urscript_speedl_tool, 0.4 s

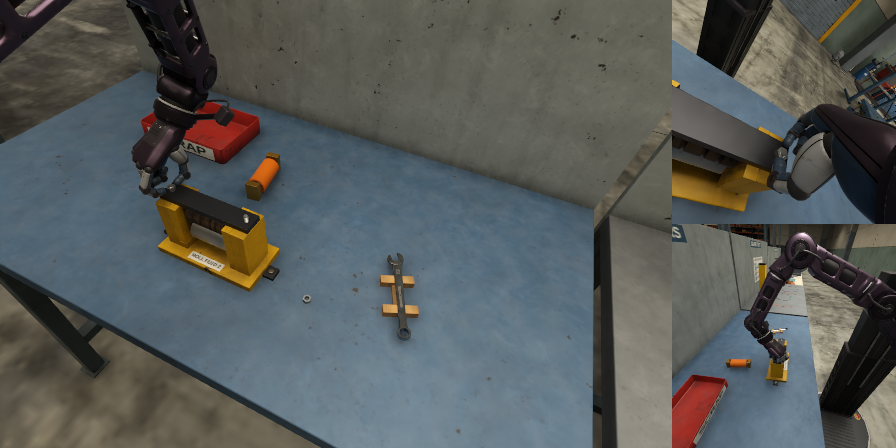R -257 451 495, 0 100 1, -64 1 -77, 8, tips 15 25 90, 15 54 91, 6 37 62, -8 34 56, -18 33 50. Base. Camera 573, 4 72 69, 100 -5 0

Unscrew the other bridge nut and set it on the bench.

speedl(in_tool([-0.001, -0.007, 0.000, 0.00, 0.01, 1.74]), a=5)
rq_move(251)
set_thumb([0.000, 0.010, -0.001])
set_index([0.000, -0.013, 0.000])
set_middle([0.000, 0.000, 0.000])
set_ring([0.000, 0.000, 0.000])
set_little([0.000, 0.000, 0.000])
set_base([0.000, 0.000, 0.000])
